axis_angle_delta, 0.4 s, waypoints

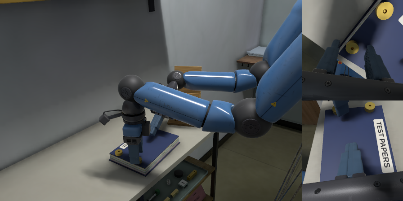R 583 97 867, 19 76 -63, 98 -16 10, 0. L 583 230 861, 1 0 -100, 24 -97 0, 47. Base. Camera 271 812 1336, 36 -84 -41, -93 -37 -5

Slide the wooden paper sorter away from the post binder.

right position: -0.9 -6.8 6.6; rotation: 0.08 -0.05 -1.00 13.7; gripper: 4.0
left position: 1.8 0.9 5.5; rotation: -0.01 -0.86 0.51 10.0; gripper: 6.0
